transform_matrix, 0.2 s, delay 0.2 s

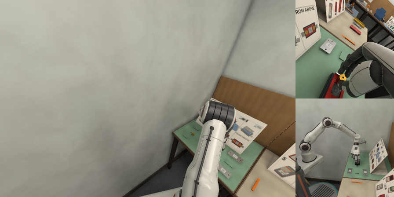R 411 -467 64, -3 -2 -100, -93 -38 4, 15, tips 20 48 176, 34 83 178, 9 86 178, -14 58 81, -31 59 73. Base. Camera 29 139 840, 82 -14 -56, -17 -99 0
matrix: 0.376 -0.926 -0.033 0.411 -0.927 -0.376 -0.019 -0.467 0.006 0.038 -0.999 0.064; gripper: 0.015; thumb: 0.020 0.048 0.176; index: 0.034 0.083 0.178; middle: 0.009 0.086 0.178; ring: -0.014 0.058 0.081; little: -0.031 0.059 0.073
base: 0.000 0.000 0.000

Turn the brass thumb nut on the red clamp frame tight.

matrix: -0.472 -0.880 -0.040 0.411 -0.881 0.472 0.021 -0.470 0.001 0.045 -0.999 0.065; gripper: 0.000; thumb: 0.024 0.064 0.172; index: 0.033 0.076 0.175; middle: 0.009 0.079 0.175; ring: -0.015 0.062 0.079; little: -0.031 0.060 0.073
